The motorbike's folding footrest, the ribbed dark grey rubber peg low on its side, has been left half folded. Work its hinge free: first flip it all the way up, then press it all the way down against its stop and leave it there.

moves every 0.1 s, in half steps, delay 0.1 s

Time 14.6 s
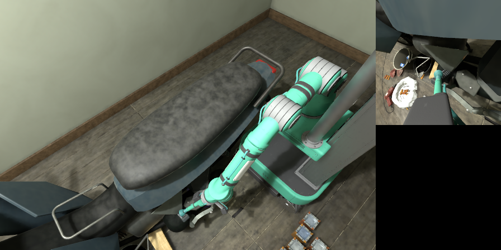C557 R477789304442580487526533591040e572659359

R523520470
R523526470497500497500
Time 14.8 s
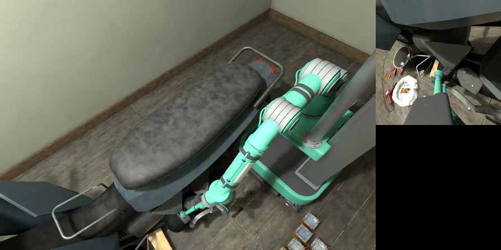C557 R479791301443581486526534591040e573661357

R522528474498498495500
R521530475498498495500e498520482
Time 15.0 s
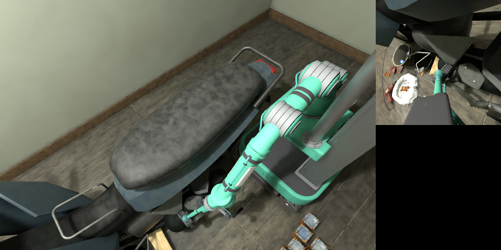C557 R481794298444582486526534590040e573664355

R518532479497498497500e496522486
R514534484497498497500
